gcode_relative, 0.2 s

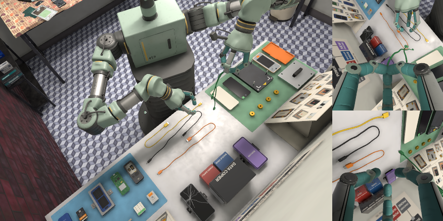R 393 49 963, 25 59 -77, 30 71 64, 33, tips 0 -24 146, 21 12 146, -21 12 146. L 426 183 1203, 31 -39 -87, -94 -25 -22, 0, tips 0 7 133, 7 -4 134, -7 -4 134. Base. Camera 871 -105 1873, -49 4 -87, 30 95 -12

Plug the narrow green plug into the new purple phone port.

T1 G91 G1 X0.0 Y0.0 Z0.0 A0.0 B0.0 C0.0 S33.5
